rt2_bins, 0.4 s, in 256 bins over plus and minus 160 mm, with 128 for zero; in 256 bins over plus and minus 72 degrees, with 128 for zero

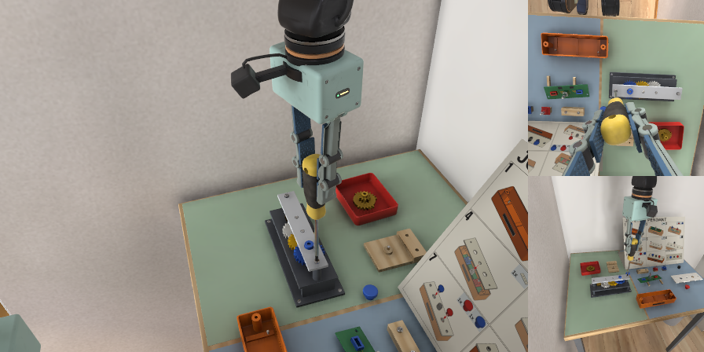R 513 185 247, 1 0 -100, -32 95 0, 31. Base. Camera 362 -263 652, 14 76 -64, 97 -24 -7

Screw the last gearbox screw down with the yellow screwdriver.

0 128 128 128 128 129 44 209 128 128 128
